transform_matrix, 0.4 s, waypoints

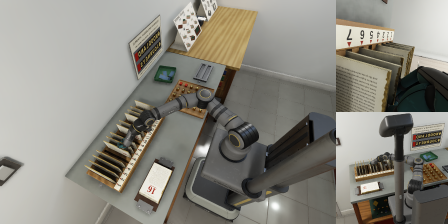R 615 240 113, 75 15 -64, -20 98 -1, 1, tips 13 33 104, 18 47 105, 3 46 105. Base. Camera 204 453 887, 28 -52 -81, -90 -43 -4
matrix: -0.626 -0.204 0.752 0.615 -0.137 0.979 0.152 0.240 -0.768 -0.008 -0.641 0.113; gripper: 0.001; thumb: 0.013 0.033 0.104; index: 0.018 0.047 0.105; middle: 0.003 0.046 0.105
base: 0.000 0.000 0.000

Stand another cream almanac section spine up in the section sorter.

matrix: -0.621 -0.205 0.757 0.612 -0.137 0.979 0.153 0.241 -0.772 -0.009 -0.636 0.112; gripper: 0.003; thumb: 0.013 0.032 0.104; index: 0.018 0.048 0.105; middle: 0.003 0.047 0.105
